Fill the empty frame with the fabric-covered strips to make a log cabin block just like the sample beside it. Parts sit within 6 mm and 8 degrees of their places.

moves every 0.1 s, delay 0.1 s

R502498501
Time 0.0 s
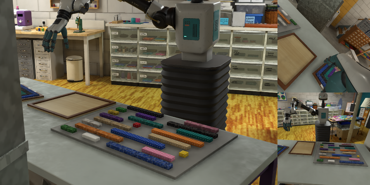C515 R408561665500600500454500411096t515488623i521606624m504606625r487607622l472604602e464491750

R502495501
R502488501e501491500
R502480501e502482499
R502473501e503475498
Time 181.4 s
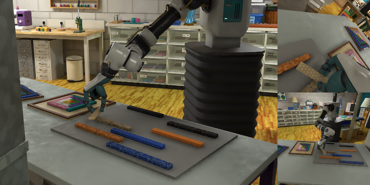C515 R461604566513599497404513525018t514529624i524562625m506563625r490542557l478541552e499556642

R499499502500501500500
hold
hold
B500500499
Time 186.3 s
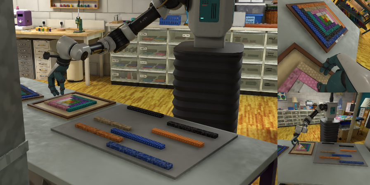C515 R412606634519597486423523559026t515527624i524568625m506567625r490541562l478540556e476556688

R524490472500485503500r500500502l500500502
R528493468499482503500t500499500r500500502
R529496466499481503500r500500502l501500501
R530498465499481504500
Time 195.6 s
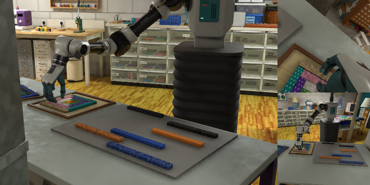C515 R421604607512598514432519429026t515526624i524567625m506567625r490540566l479540559e478558683

R547494513496507504500
R549497512495507504500
R549498512495507505500l501500501
R548500512495507505500
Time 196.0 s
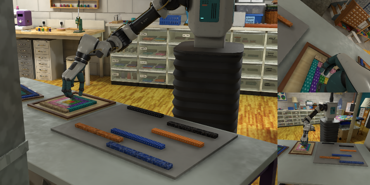C515 R440603612506600506424508436026t515526624i524567625m506567625r490540566l479539559e479556703

R547500512496507504500
R542501510497506504500
R536501508497505504500
R527502506498504502500
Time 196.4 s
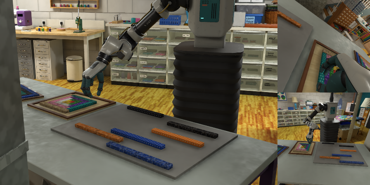C515 R457603616499600500418500443026t515526624i524567625m506567625r490540566l479539560e490564710

R518501504499503501500
R509501501
R504500500
R501499499500500500500
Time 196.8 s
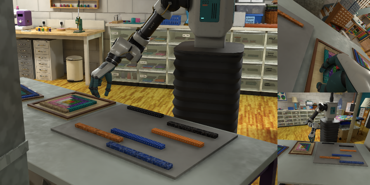C515 R462604618498600499417498445026t515526624i524567625m506567625r490540566l479539560e496568711

hold
B500501501
B497506510
B493514526
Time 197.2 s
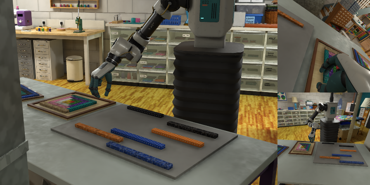C515 R462604617499600499417498445026t515526624i524567625m506567625r490540566l479539560e496568711

B488524544
B485531557
B482535563
B482534563
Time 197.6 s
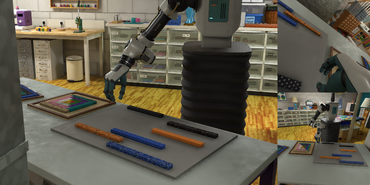C515 R486604601499600499426498432026t515526624i524567625m506567625r490540566l479539560e505569699

B484531557
B489523543
B494513525
hold
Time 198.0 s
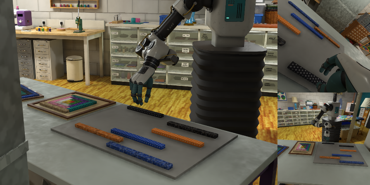C515 R508604591498600498436498423026t515526624i524567625m506567625r490540566l479539560e513568690

hold
hold
hold
hold
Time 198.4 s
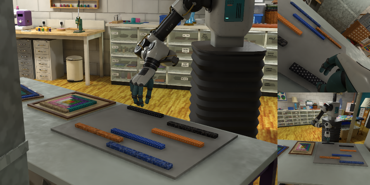C515 R507604591499600499436498423026t515526624i524567625m506567625r490540566l479539560e512568690

hold
hold
hold
hold
